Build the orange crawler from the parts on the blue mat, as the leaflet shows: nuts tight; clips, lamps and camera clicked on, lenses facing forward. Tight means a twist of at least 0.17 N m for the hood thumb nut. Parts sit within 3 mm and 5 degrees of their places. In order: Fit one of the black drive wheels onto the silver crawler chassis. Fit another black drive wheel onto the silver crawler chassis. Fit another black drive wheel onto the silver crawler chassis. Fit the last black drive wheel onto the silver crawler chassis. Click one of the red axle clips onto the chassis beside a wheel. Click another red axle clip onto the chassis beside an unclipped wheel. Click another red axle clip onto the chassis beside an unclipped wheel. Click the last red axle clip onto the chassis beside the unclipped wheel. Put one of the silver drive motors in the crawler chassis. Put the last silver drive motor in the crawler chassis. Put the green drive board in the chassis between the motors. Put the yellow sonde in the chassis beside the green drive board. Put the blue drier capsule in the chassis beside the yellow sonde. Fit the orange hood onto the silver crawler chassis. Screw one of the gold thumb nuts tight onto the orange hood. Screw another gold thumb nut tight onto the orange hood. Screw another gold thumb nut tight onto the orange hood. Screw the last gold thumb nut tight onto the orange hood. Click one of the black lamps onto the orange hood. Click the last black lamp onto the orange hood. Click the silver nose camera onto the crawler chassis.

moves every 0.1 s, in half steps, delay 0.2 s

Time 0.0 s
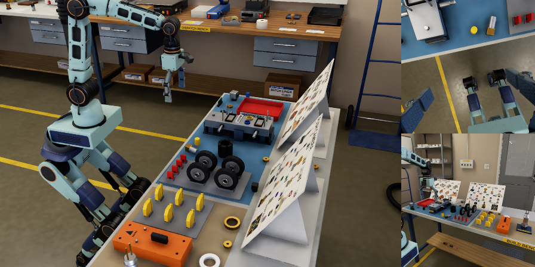C531 R470663601501600500469500405138e385573611

hold
E506510
E520534
E535562
E544577
E540571
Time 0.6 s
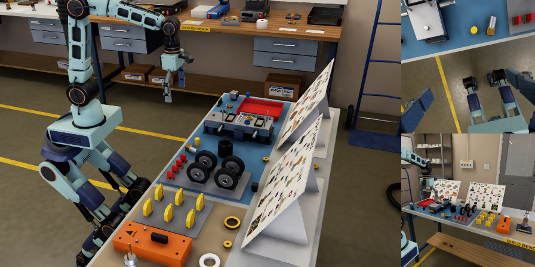C531 R470663601501600500469500405138e385573611

hold
hold
hold
hold
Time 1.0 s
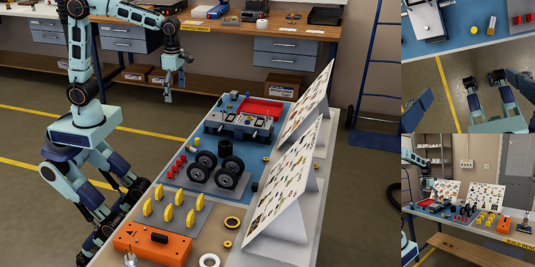C531 R470663601501600500469500405138e385573611

hold
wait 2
R511508471500500500482
R524516439500502500460
R533522415500502500460
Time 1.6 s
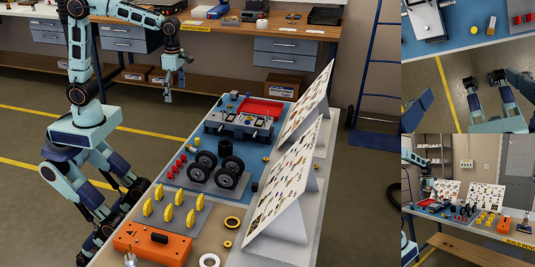C531 R471663601501600500469500405138e386573611

R535522408500502500460
R536524404500504500460
R538526403500502500460
R539524401499502498467
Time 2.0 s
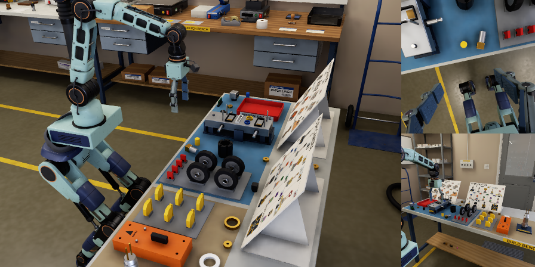C531 R478668582500600500467500405090e397577605

R538524403499502498469
R536524406
R538526403497504499493
R538524403
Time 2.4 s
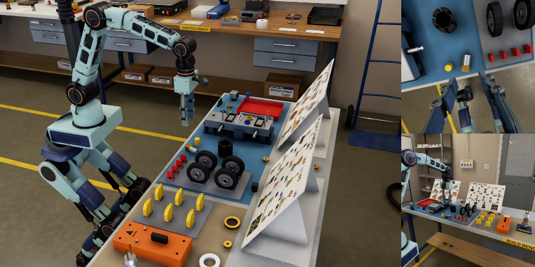C531 R486673561500600501466501406038e410584595

R534522406499502498500
R527520424499502498500
R522514444
R512506473
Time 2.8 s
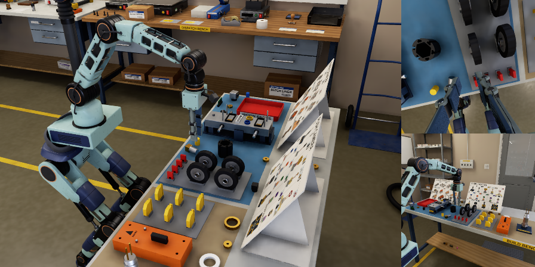C531 R494678541500600501464501407033e421594584

hold
hold
hold
hold
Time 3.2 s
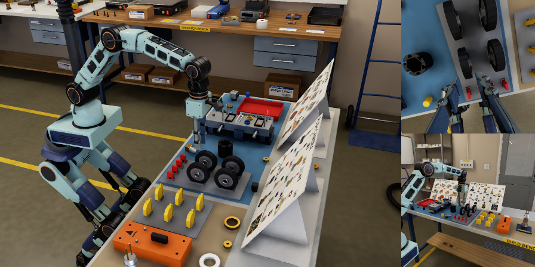C531 R496680535500600500464500407033e422596582

hold
R502518499
R502534499
R502540499501502502500
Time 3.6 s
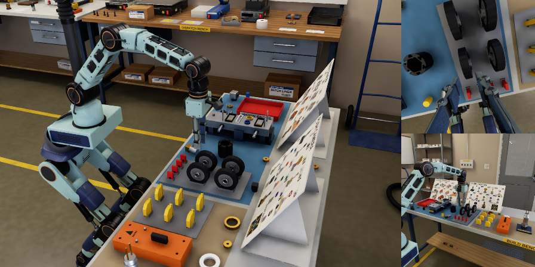C531 R496681535501600500464500407033e422596582

R502534499
R500534500
R500528500
R501516502
